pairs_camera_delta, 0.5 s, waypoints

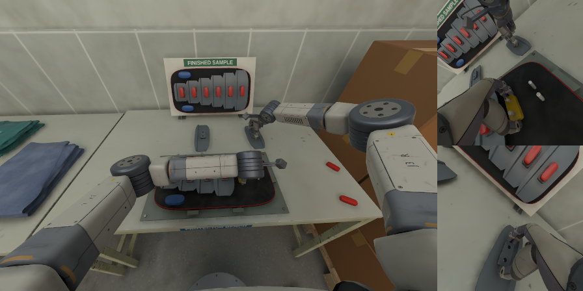R 193 -71 810, 0 72 70, -11 -69 71, 56, tips 15 9 125, 24 81 125, 6 80 126, -10 40 66, -21 39 60. L 94 119 604, 0 72 69, 5 69 -72, 55, tips 15 -10 124, 24 -81 125, 6 -81 125, -11 -42 56, -22 -42 51. Base. Head -4 44. Camera 538, 0 -72 -69

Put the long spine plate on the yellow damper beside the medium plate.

R: position x=+0 y=+2 z=+1 rotation rx=+0.4 ry=+0.0 rz=+0.0 grip=-15 thumb thumb_x=+1 thumb_y=+16 thumb_z=-1 index index_x=-1 index_y=-9 index_z=+0 middle middle_x=+0 middle_y=-7 middle_z=-1 ring ring_x=+0 ring_y=+0 ring_z=-5 little little_x=+1 little_y=+1 little_z=-5 | L: position x=-26 y=-40 z=-32 rotation rx=+0.0 ry=-3.5 rz=-3.4 grip=+14 thumb thumb_x=+0 thumb_y=+8 thumb_z=+0 index index_x=+0 index_y=-9 index_z=+0 middle middle_x=+0 middle_y=-9 middle_z=+0 ring ring_x=+0 ring_y=+2 ring_z=+2 little little_x=+1 little_y=+1 little_z=+1 | base forward=+0 left=+0 turn_left=+0.0 | head pan=+0.1 tilt=+0.0
